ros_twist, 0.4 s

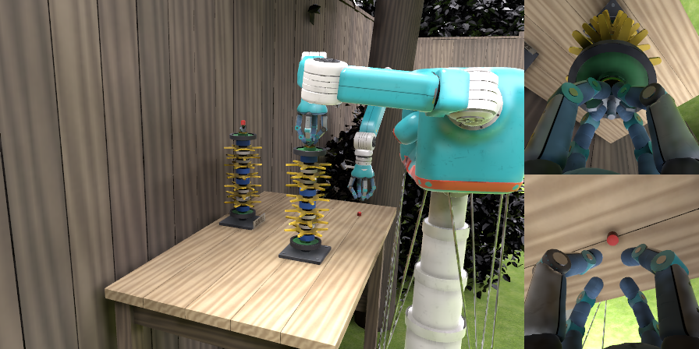R 223 -405 82, 0 0 -100, -98 -21 0, 29, tips 0 -21 123, 21 0 123, 0 21 123, -21 0 123. L 399 12 354, 0 0 -100, -98 18 0, 11, tips 0 10 123, 10 0 122, 0 -15 124, -15 0 123. Base. Camera 316 1302 543, 17 -96 -22, -98 -17 1

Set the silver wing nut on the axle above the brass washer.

right_twist: {linear: {x: 0.000, y: 0.000, z: 0.000}, angular: {x: 0.00, y: 0.00, z: 0.00}}
right_gripper: {position: 0.029}
right_thumb: {thumb_x: 0.000, thumb_y: 0.000, thumb_z: 0.000}
right_index: {index_x: 0.000, index_y: 0.000, index_z: 0.000}
right_middle: {middle_x: 0.000, middle_y: 0.000, middle_z: 0.000}
right_ring: {ring_x: 0.000, ring_y: 0.000, ring_z: 0.000}
left_twist: {linear: {x: 0.000, y: 0.006, z: 0.002}, angular: {x: 0.01, y: 0.00, z: -1.82}}
left_gripper: {position: 0.000}
left_thumb: {thumb_x: 0.000, thumb_y: 0.000, thumb_z: 0.003}
left_index: {index_x: 0.000, index_y: 0.000, index_z: 0.002}
left_middle: {middle_x: 0.000, middle_y: 0.000, middle_z: 0.000}
left_ring: {ring_x: 0.000, ring_y: 0.000, ring_z: 0.000}
cmd_vel: {linear: {x: 0.000, y: 0.000}, angular: {z: 0.000}}
